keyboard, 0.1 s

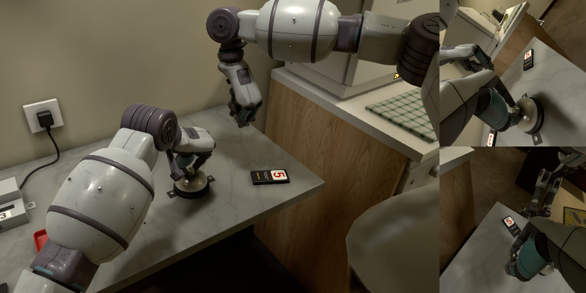R 60 511 853, -16 94 31, 47 34 -81, 10, tips 21 36 153, 23 77 155, 9 55 79. L -65 572 707, -19 92 33, -77 7 -64, 5, tips 22 -42 153, 23 -79 155, 9 -55 79. Camera 640, 1 58 81, 100 -2 0

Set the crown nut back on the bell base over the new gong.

R> x10 L> r2 thumb 0 1 0 index 0 -1 0
